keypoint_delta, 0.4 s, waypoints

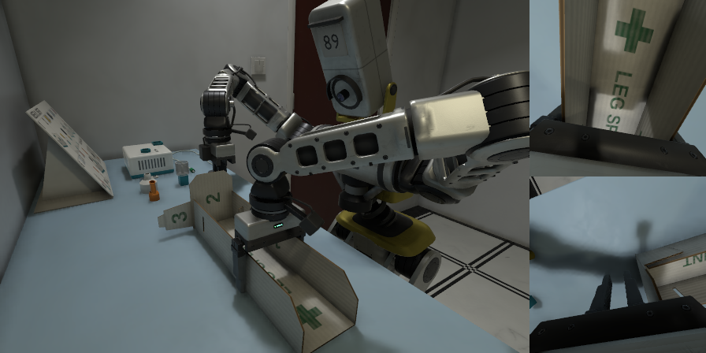R -116 271 697, 0 100 0, 46 0 -89, 22. L 7 331 426, -1 100 0, -86 -1 -51, 102. Base. Camera 344, 0 33 94, 100 0 0

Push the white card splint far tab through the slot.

R431491452506501503498501499 L501515499510502508497499496 B500500500
